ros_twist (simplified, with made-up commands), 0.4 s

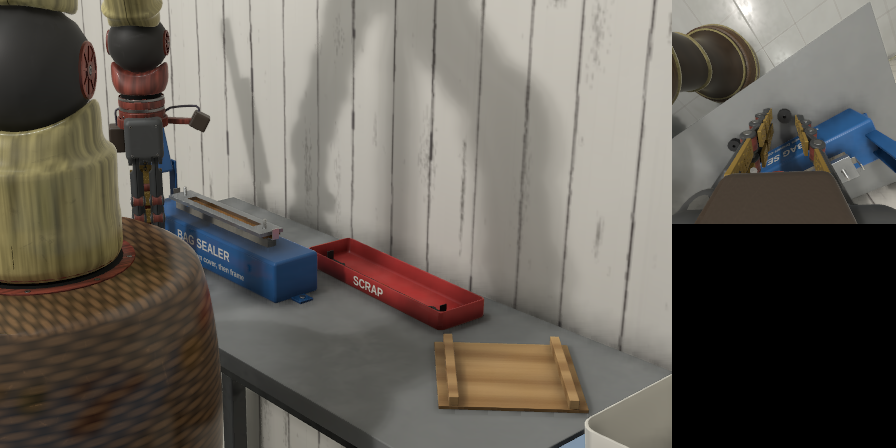R 308 381 50, 0 -1 -100, 38 92 -1, 37. Camera -273 -989 576, 52 79 -33, 84 -55 0

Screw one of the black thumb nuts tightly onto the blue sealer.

twist: {linear: {x: -0.001, y: 0.001, z: -0.009}, angular: {x: 0.00, y: 0.00, z: 0.00}}
gripper: {position: 0.037}
